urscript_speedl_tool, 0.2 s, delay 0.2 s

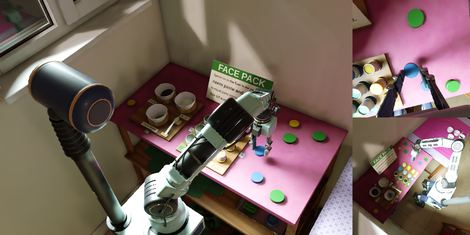R 200 1087 822, 1 100 -1, 78 -2 -63, 46. Base. Camera 1146, -10 72 69, 99 13 0

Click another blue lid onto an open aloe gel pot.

speedl(in_tool([-0.031, -0.227, -0.036, 0.00, 0.00, 0.00]), a=5)
rq_move(188)
set_base([0.000, 0.000, 0.00])
